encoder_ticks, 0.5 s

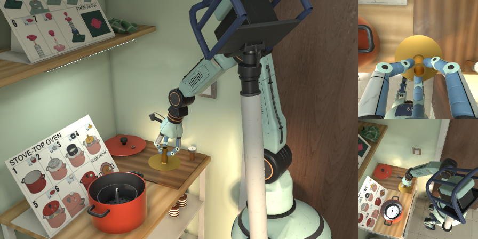R joints 2 0 128 8 27 102, 404 -3 159, 30 4 -95, -33 -93 -15, 22, tips 0 -17 146, 17 10 146, -18 10 146. Torso joints 272. Base. Camera -399 1048 900, 52 -75 -42, -82 -57 0
2075,2050,3507,2139,2351,3208,22,0,-17,146,17,10,146,-18,10,146,272,0,0,2048

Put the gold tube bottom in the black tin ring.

1856,1996,3458,1973,2472,3538,7,0,-3,139,-4,-2,134,2,0,135,272,0,0,2048
